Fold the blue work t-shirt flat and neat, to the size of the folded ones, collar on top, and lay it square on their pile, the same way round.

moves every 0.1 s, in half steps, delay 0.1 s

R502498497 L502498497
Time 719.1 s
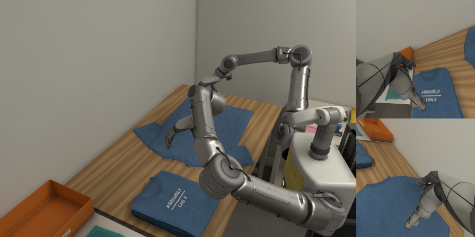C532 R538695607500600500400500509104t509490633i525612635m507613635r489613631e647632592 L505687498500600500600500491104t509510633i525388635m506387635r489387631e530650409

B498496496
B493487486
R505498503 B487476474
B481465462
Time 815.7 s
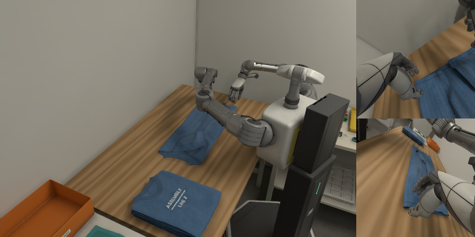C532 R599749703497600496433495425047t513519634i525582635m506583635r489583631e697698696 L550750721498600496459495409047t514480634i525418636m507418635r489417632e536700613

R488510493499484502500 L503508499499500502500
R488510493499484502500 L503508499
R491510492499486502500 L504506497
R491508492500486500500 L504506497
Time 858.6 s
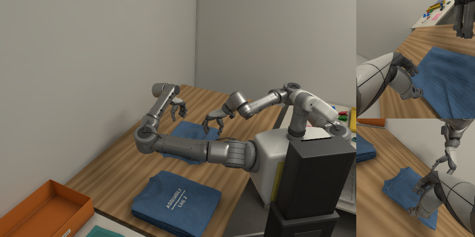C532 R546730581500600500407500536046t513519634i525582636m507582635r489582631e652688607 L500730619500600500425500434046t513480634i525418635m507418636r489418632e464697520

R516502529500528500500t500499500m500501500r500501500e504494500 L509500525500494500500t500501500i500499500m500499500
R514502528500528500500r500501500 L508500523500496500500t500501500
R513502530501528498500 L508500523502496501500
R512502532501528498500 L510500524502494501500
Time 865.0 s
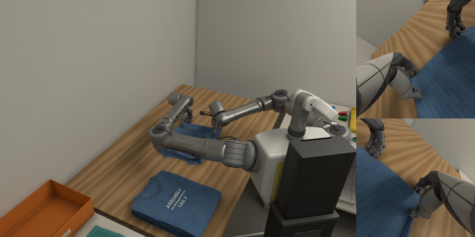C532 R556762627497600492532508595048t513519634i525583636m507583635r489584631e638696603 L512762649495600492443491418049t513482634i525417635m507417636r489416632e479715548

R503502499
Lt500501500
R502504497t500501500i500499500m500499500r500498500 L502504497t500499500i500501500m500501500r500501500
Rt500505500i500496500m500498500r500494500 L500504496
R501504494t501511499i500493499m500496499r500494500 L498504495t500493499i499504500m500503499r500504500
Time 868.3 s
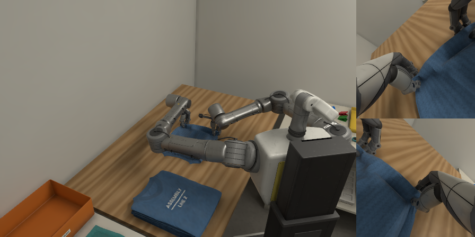C532 R554763622497600493532508595004t518545631i524566635m507566635r489562631e636697603 L508763644495600493443491418008t517457632i525432635m507433635r488436632e476715543

Rt501514494 Lt501484494m499508497
Rt501514494r500499500 Lt501484493i498514495
Rt501514494m499492497 Lt501484493
Rt501514494 Lt501483493
Rt501515494 L499506497t501483493
Rt501515494 Lt501483494
Rt501515494 Lt501483493
Rt501515494r500499500 Lt501483493
Rt501515494 Lt501483493r501503499
Rt501515494 Lt501483493
Rt501515494 Lt501483493
Rt501515494 Lt501483493
Rt501515494 Lt501483493
Rt501515494 Lt501483493
Rt501515494 Lt501483493
R502506497t501515494 Lt501483493
Rt501515494 Lt501483493
Rt501515494 Lt501483493
Rt501515494 Lt501483493
Rt501515494 Lt501483493
Rt501515494 Lt501483493
Rt501515494 Lt501483493
Rt501515494 Lt501483493
Rt501515494 Lt501483493
Rt501515494 Lt501483493
Rt501515494 Lt501483493
Rt501515494 Lt501483493
Rt501515494 Lt501483493
Rt501515494 Lt501483493
Rt501515494 Lt501483493
Rt501515494 Lt501483493
Rt501515494 Lt501483493
Rt501515494 Lt501483493
Rt501515494 Lt501483493
Rt501515494 Lt501483493
Rt501515494 Lt501483493
Rt501515494 Lt501483493
Rt501515494 Lt501483493
Rt501515494 Lt501483493
Rt501515494 Lt501483493
Rt501515494 Lt501483493
Rt501515494 Lt501483493
Rt501515494 Lt501483493
Rt501515494 Lt501483493
Rt501515494 Lt501483493
Rt501515494 Lt501483493
Rt501515494 Lt501483493
Rt501515494 Lt501483493
R501504494t501515494 Lt501483493
R501500494t501515494 L499500497t501483493
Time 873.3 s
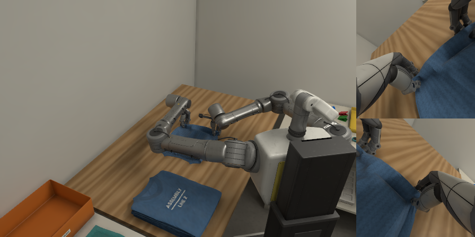C532 R554763622497600493532508595004t518545632i525566635m506565635r489560632e636697603 L509762644495600493443491418008t517457632i525433635m507434635r489436632e476715543

R500494496t501515494 L499496497t501483493
R502490497t501515494i498486496 L499492497503500499500t501483493
R503486495503500499500t501516493 L499488497t501483493
R501484494t501516493 L500484496503498499500t501483493
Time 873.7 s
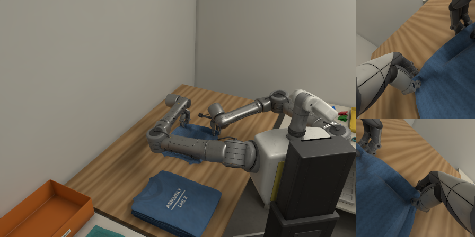C532 R553762621497600492532508595004t518544632i525565635m506565635r489560631e636697603 L508762644496600493443492418008t517458632i525433635m507434635r489437632e475715543

R500482496t501517493i498487495m500492497r500499500 L500480496503498499500t501483494
R501478494501500498500t501517493 L498478495503500499500t501483494
R501476494504500497500t501517493 L500476496503500499500t501483493
R501476494t501517493i499487495e493474496 L501474494504500497500t501482493i498513496r500503499
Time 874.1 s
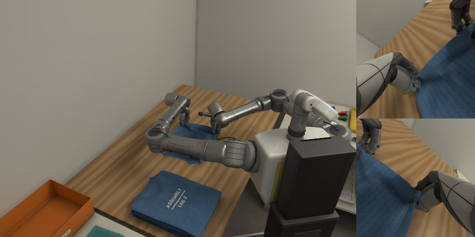C532 R553758621498600494532507595004t518544632i524564635m507564635r489560632e635695602 L508758643496600495444493418008t517458632i525434635m507434635r489437632e474713541

R501474494503498499500t501517493e491462495 L499474493t501482493
R499470493503498499500t501517493e494460494 L499472493503500499500t501482493
R499468493503500499500t501518493r500499500e492468493 L499468493504500497500t501482492m500508497
R499464490503500499500t501518493e491470492 L498464492504500497500t501482492i498513495
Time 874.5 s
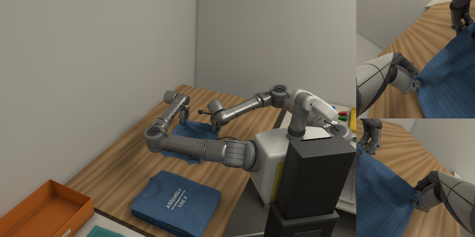C532 R553753620499600496531504595004t518544632i525564635m507564635r489560632e634687602 L507753642498600497444496417007t517458633i525435635m507434635r489437632e473711539

R497462489505500498500t501518493e488460489 L496460491504498497500t501482492
R497458489t501518493e487452486 L495458488504498497500t501482493m499508497
R498456487504500497500t501518493m499491497e489460487 L497458485504500497500t501482493
R498454487505498498500t501518493 L497454485504500497500t501481493
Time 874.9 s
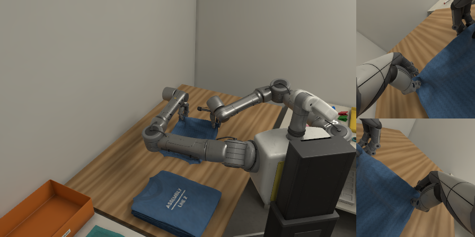C532 R552745618500600499531501595004t518544632i525564635m507565635r489559632e632678599 L506745641500600500444499417007t517458632i525435635m507435635r489437632e471708537

R496454486505498498500t501518492i498486495e491470488 L496454486504498497500t502481493r500503500
R497452485t501518492e487454481 L495452484504498497500t502481493
R497450485505498498500t501518492r500499500e489448478 L495452481504498497500t502481493
R499452486505498498500t501518492i497486495e492458482 L496452482504498497500t502481492i498513495r500503499
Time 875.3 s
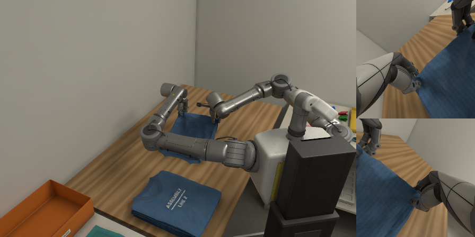C532 R551735615501600502530498595004t518544633i526564635m506564636r489559632e631669596 L505735638502600502445503417007t517458633i525435635m506435635r489438632e469703533

R501454487505498498500t501518492e495464484 L498452483504500497500t502481492
R502454488505498498500t501518492e494456478 L498454483505498498500t502481492
R502456485505498498500t501518492e493454475 L498456483506498497500t502481492
R500456484505498498500t502518492e494462478 L497456480505498496500t502481492
